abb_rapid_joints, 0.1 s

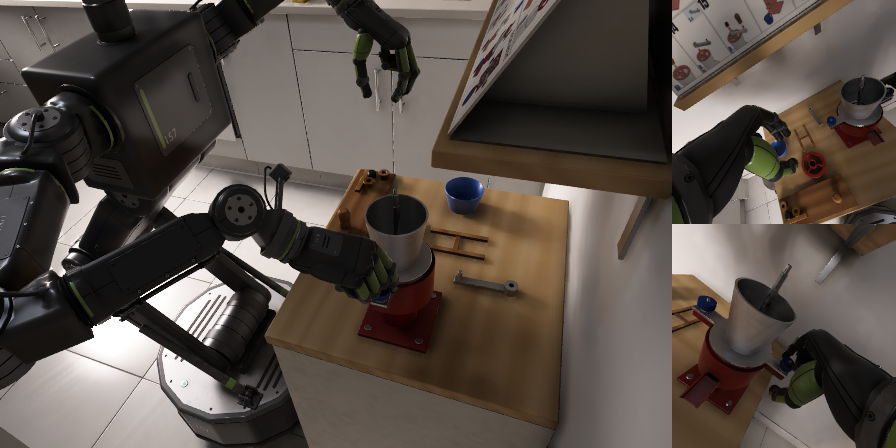R joints 77 61 -80 121 -139 57 -118, 525 -196 164, 26 12 -96, 95 15 28, 30, tips 15 17 124, 15 80 126, 7 44 74, -10 40 66, -21 39 59. L joints 119 40 -91 114 83 -79 81, 462 85 323, -1 -18 -98, -100 -1 1, 35, tips 15 -21 124, 24 -72 125, 6 -72 125, -10 -40 66, -21 -39 59. Torso joints 341. Base. Camera 687 -588 686, -34 66 -68, 92 37 -10
T_ROB_R: MoveAbsJ [76.8,61.5,-79.8,120.5,-138.7,56.8,-117.5], vmax, fine, tool0;
T_ROB_R: g_MoveTo 29.9;
T_ROB_R: Set_thumb [14.7,17.0,124.0];
T_ROB_R: Set_index [15.5,80.0,125.5];
T_ROB_R: Set_middle [6.6,43.8,74.0];
T_ROB_R: Set_ring [-9.8,40.2,66.2];
T_ROB_R: Set_little [-21.2,39.5,59.5];
T_ROB_L: MoveAbsJ [118.7,40.1,-91.3,113.9,83.4,-79.1,80.6], vmax, fine, tool0;
T_ROB_L: g_MoveTo 35.3;
T_ROB_L: Set_thumb [15.0,-21.5,124.5];
T_ROB_L: Set_index [23.7,-71.8,125.2];
T_ROB_L: Set_middle [6.0,-71.8,125.0];
T_ROB_L: Set_ring [-9.8,-40.1,66.1];
T_ROB_L: Set_little [-21.2,-39.3,59.3];
Set_torso [341.3];
Set_base [0.0,0.0,0.0];

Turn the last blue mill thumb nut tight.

T_ROB_R: MoveAbsJ [76.6,63.7,-79.6,120.6,-137.5,55.3,-119.0], vmax, fine, tool0;
T_ROB_R: g_MoveTo 28.0;
T_ROB_R: Set_thumb [14.7,16.6,124.0];
T_ROB_R: Set_index [15.2,76.3,125.2];
T_ROB_R: Set_middle [6.6,43.9,73.4];
T_ROB_R: Set_ring [-9.9,40.1,65.6];
T_ROB_R: Set_little [-20.9,39.5,59.6];
T_ROB_L: MoveAbsJ [118.7,40.0,-91.3,113.9,83.4,-79.2,80.7], vmax, fine, tool0;
T_ROB_L: Set_thumb [14.9,-21.1,124.0];
T_ROB_L: Set_index [23.7,-71.6,125.1];
T_ROB_L: Set_middle [6.0,-72.0,124.9];
T_ROB_L: Set_ring [-9.9,-40.4,65.6];
T_ROB_L: Set_little [-20.9,-39.3,59.4];
Set_base [0.1,0.1,0.1];
